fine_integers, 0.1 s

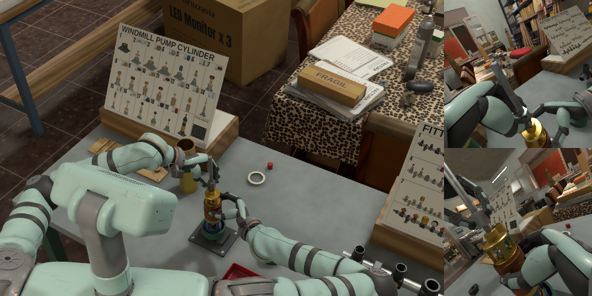R 466 -124 147, 23 95 -22, 97 -24 0, 40, tips 14 14 104, 20 67 105, 5 67 105. L 468 -116 238, -16 -40 -90, -79 60 -13, 13, tips 14 -27 104, 20 -53 105, 5 -51 104. Base. Camera -414 -245 1214, 72 8 -69, 10 -100 -1
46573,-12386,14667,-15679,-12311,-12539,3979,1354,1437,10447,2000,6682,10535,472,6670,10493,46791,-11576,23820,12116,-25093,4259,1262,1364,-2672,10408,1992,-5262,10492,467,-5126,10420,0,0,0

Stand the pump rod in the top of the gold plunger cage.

46496,-12390,14653,-15686,-12301,-12520,2486,1458,3329,10048,1892,5487,10355,438,5663,10284,46801,-11565,23495,12121,-25102,4255,0,1338,-3778,10105,1883,-4598,10291,465,-4764,10271,2,6,2
